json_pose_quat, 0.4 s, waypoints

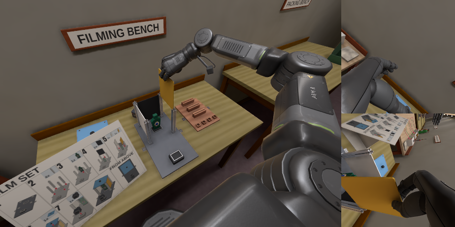R 549 -314 360, 60 9 -79, -12 99 2, 0, tips 14 40 124, 23 53 125, 6 52 126, -10 43 56, -22 42 51. L 455 386 495, 59 -73 -34, -74 -66 12, 96, tips 15 12 123, 21 -106 124, 4 -106 125, -13 -107 122, -28 -104 102. Base. Head -31 46. Camera 61 -42 696, 59 -36 -72, -52 -85 0
{"right": {"position": [0.549, -0.314, 0.360], "rotation": [0.321, -0.054, 0.945, 0.027], "gripper": 0.000, "thumb": [0.014, 0.040, 0.124], "index": [0.023, 0.053, 0.125], "middle": [0.006, 0.052, 0.126], "ring": [-0.010, 0.043, 0.056], "little": [-0.022, 0.042, 0.051]}, "left": {"position": [0.455, 0.386, 0.495], "rotation": [0.279, 0.760, -0.304, 0.503], "gripper": 0.096, "thumb": [0.015, 0.012, 0.123], "index": [0.021, -0.106, 0.124], "middle": [0.004, -0.106, 0.125], "ring": [-0.013, -0.107, 0.122], "little": [-0.028, -0.104, 0.102]}, "base": [0.000, 0.000, 0.000], "head": [-0.546, 0.804]}

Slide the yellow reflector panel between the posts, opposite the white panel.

{"right": {"position": [0.550, -0.314, 0.249], "thumb": [0.014, 0.058, 0.117], "index": [0.021, 0.045, 0.121], "middle": [0.005, 0.042, 0.121], "ring": [-0.010, 0.043, 0.055]}, "left": {"rotation": [0.280, 0.760, -0.304, 0.503]}}
